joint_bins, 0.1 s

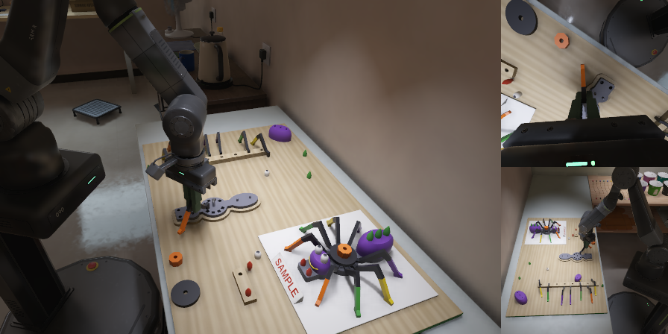R joints -8 43 103 0 34 -58, 481 -5 882, 0 0 -100, -92 40 0, 7. Torso joints 503. Base. Camera 708 -548 1399, -14 81 -57, 98 19 2

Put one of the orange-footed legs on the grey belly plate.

128 129 128 128 127 128 0 128 128 128 128
